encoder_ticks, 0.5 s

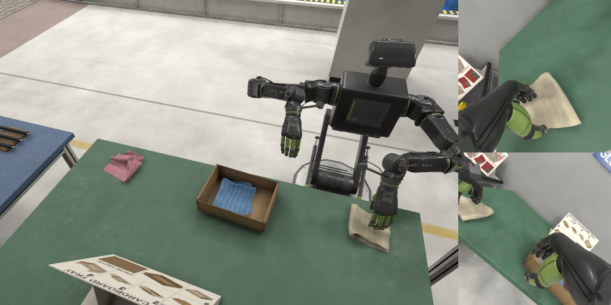R joints 102 76 -71 122 77 -73 39, 462 -289 166, 25 5 -97, 95 17 26, 40, tips 15 19 125, 21 74 126, 4 74 126, -12 75 121, -27 77 109. L joints 93 20 -82 83 60 -83 63, 593 49 43, -3 0 -100, -100 -1 3, 63, tips 15 -8 124, 21 -85 125, 4 -86 125, -12 -88 122, -28 -86 109. Torso joints 240. Base. Camera 1294 -276 1014, -64 -22 -73, -31 95 -2
3205,2911,1241,3435,2926,1220,2489,40,15,19,125,21,74,126,4,74,126,-12,75,121,-27,77,109,3101,2281,1116,2993,2730,1104,2762,63,15,-8,124,21,-85,125,4,-86,125,-12,-88,122,-28,-86,109,240,0,0,2048

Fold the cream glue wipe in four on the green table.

3205,2911,1241,3435,2926,1220,2489,40,15,20,125,21,74,126,4,74,126,-12,75,121,-27,76,109,3099,2283,1129,3005,2775,1072,2749,46,15,-18,124,21,-77,125,4,-79,125,-12,-79,122,-28,-80,109,240,0,0,2048
